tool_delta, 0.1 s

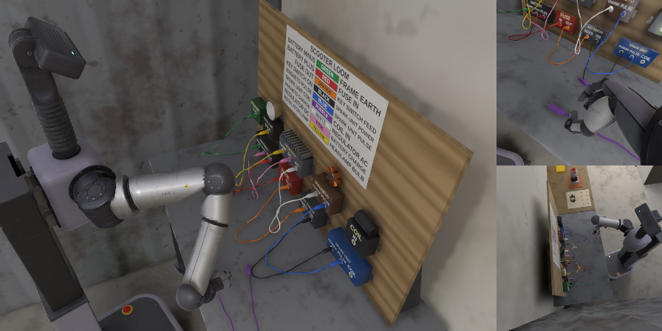R -104 1019 668, -23 86 46, 90 0 45, 12, tips 14 22 90, 15 57 91, 5 36 63, -8 33 56. Base. Camera 1062, 0 65 76, 100 0 0

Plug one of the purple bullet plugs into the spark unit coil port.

R503500515501500499501t500499500i500500500m500500500r500500500 B500500500
